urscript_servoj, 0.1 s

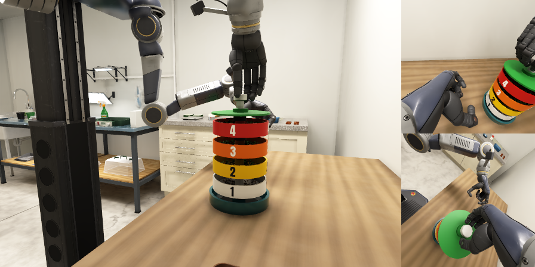R joints 20 89 -89 81 103 -71 -36, 468 2 265, 1 -22 -97, -7 97 -22, 38, tips 15 21 124, 21 73 126, 4 73 125, -12 74 122, -28 75 109. L joints 27 7 -4 100 50 -80 -4, 470 173 160, 1 -71 -71, -100 -1 0, 29, tips 16 -16 107, 16 -77 108, 6 -43 74, -10 -40 66, -22 -40 59. Torso joints 723. Base. Camera 605 -563 268, -38 91 -16, 92 38 -1
servoj([0.3496, 1.5551, -1.5522, 1.4066, 1.7930, -1.2407, -0.6199]) # right
rq_move(154) # right
set_thumb([0.015, 0.021, 0.124]) # right
set_index([0.021, 0.073, 0.126]) # right
set_middle([0.004, 0.073, 0.125]) # right
set_ring([-0.012, 0.074, 0.122]) # right
set_little([-0.028, 0.075, 0.109]) # right
servoj([0.4762, 0.1178, -0.0700, 1.7378, 0.8796, -1.4031, -0.0697]) # left
rq_move(178) # left
set_thumb([0.016, -0.016, 0.107]) # left
set_index([0.016, -0.077, 0.108]) # left
set_middle([0.006, -0.043, 0.074]) # left
set_ring([-0.010, -0.040, 0.066]) # left
set_little([-0.022, -0.040, 0.059]) # left
set_torso([0.723])
set_base([0.000, 0.000, 0.0000])

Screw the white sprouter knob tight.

servoj([0.2616, 1.5134, -1.5077, 1.2543, 1.8778, -1.4387, -1.1579]) # right
rq_move(155) # right
set_thumb([0.015, 0.020, 0.124]) # right
set_middle([0.004, 0.074, 0.125]) # right
servoj([0.4768, 0.1128, -0.0696, 1.7293, 0.8819, -1.3949, -0.0815]) # left
set_thumb([0.016, -0.017, 0.107]) # left
set_little([-0.021, -0.040, 0.059]) # left
set_torso([0.727])
set_base([0.000, 0.000, -0.0002])
